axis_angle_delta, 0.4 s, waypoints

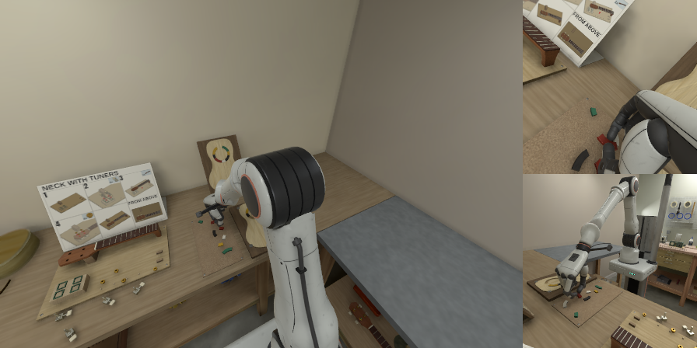R 637 67 38, -2 1 -100, 98 21 -2, 0, tips 24 51 155, 26 80 157, 9 64 89, -14 60 80, -31 59 73. Base. Camera 21 119 726, 74 -35 -58, -43 -90 0

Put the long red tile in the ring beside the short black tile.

position: -3.2 -10.8 1.0; rotation: 0.05 0.20 -0.98 28.7; thumb: 0.2 1.0 -0.4; index: 0.2 -0.9 -0.5; middle: 0.0 0.0 0.0; ring: 0.0 0.1 0.0; little: 0.1 -0.1 0.0
base: 0.0 0.0 0.0
